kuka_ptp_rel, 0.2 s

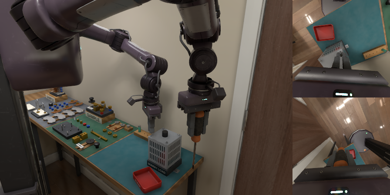R joints 116 53 -127 115 -69 7 -122, 431 -250 334, 0 0 -100, -100 -1 0, 29. L joints 69 22 -97 95 -76 -21 159, 399 47 189, 0 0 -100, 4 100 0, 8. Torso joints 944. Base. Camera 116 -721 647, 30 88 -36, 94 -33 -1

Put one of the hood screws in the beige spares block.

R: PTP_REL {A1 0.11, A2 -0.09, A3 0.08, A4 -0.01, A5 -0.13, A6 0.15, A7 0.08}
R: GRIP(0.3)
L: PTP_REL {A1 1.61, A2 3.35, A3 -1.86, A4 0.88, A5 2.26, A6 0.94, A7 -0.47}
L: GRIP(0.4)
SET_torso({t1 -1.1})
